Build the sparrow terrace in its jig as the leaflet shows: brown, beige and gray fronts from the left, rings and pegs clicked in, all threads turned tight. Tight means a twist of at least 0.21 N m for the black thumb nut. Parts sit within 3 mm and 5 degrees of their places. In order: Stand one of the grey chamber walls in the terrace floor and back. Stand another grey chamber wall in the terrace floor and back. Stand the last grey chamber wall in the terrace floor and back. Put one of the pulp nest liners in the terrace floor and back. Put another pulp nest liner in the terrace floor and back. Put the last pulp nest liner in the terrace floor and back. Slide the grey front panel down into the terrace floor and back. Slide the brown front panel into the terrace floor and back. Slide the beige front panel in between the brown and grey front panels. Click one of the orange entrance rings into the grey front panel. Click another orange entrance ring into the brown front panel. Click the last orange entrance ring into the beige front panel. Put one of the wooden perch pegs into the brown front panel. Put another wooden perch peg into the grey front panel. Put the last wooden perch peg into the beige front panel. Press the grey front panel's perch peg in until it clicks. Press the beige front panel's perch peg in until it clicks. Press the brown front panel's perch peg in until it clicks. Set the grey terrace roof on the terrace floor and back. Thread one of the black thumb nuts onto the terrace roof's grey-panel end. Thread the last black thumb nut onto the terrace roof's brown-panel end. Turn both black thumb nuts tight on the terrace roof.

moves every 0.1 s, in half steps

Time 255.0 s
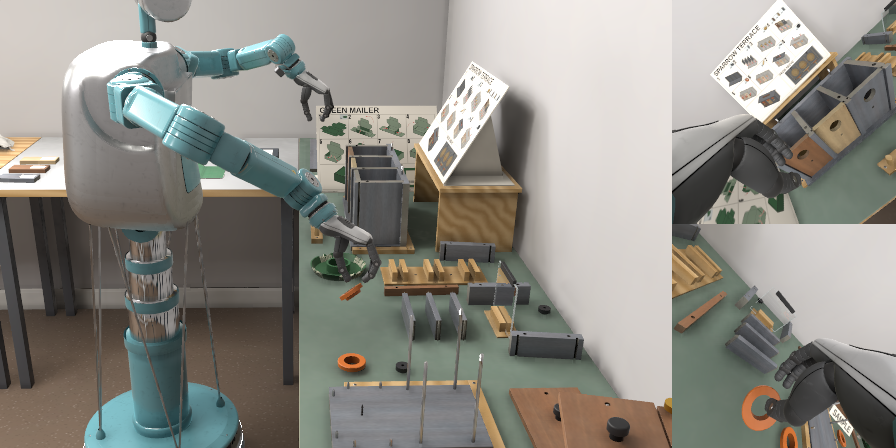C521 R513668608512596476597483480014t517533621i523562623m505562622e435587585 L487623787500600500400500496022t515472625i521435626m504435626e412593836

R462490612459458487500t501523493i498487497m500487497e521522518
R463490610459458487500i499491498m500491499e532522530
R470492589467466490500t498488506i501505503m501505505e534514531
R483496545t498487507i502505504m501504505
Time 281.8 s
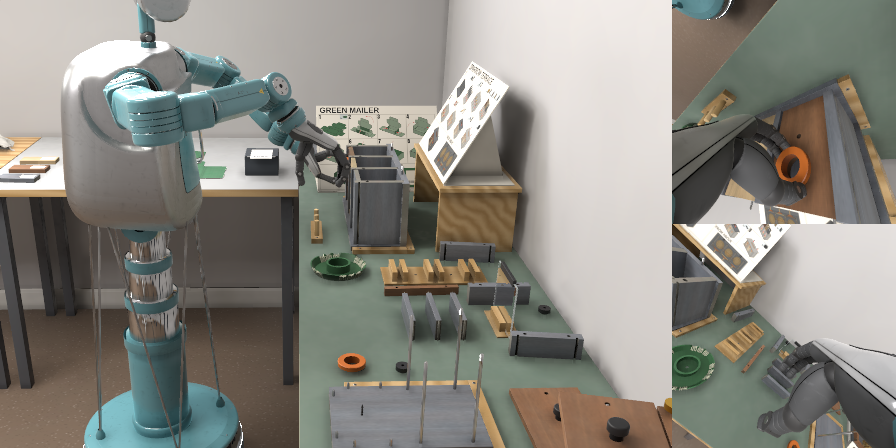C521 R493623632500600500600500504066t515506624i524587625m506587625e420577576 L509662790600500503498418557047t515485624i524423625m506424625e412601834

hold
hold
hold
L520496500
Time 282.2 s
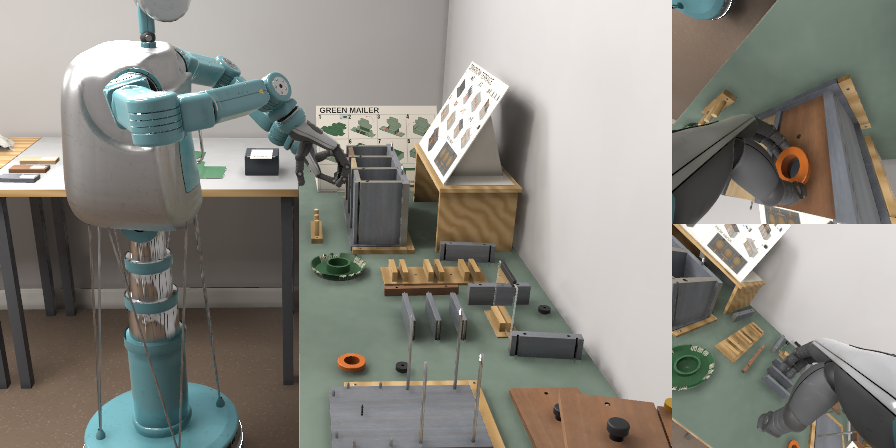C521 R493623632500600500600500504066t515506624i524587625m506587625e420577576 L509662790600500503499418557047t515485624i524423625m506424625e412601834

hold
hold
L520494503
L520496506
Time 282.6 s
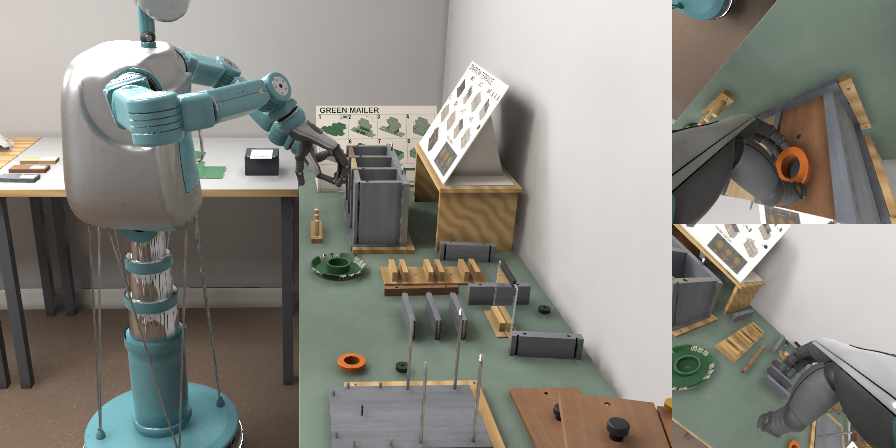C521 R493623632500600500600500504066t515506624i524587625m506587625e420577576 L509662790600500503499418557047t515485624i524423625m506424625e412601834

hold
L520498506
L520500503
L520498503
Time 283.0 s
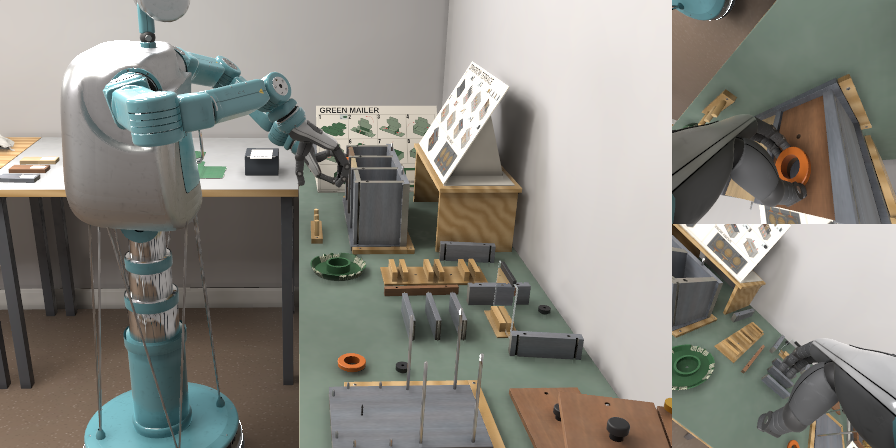C521 R493623632500600501600500504066t515506624i524587625m506587625e420577576 L509662790600500502499418557047t515486624i523423625m506424624e412601834

L520496503
L520496503501498499500
hold
hold
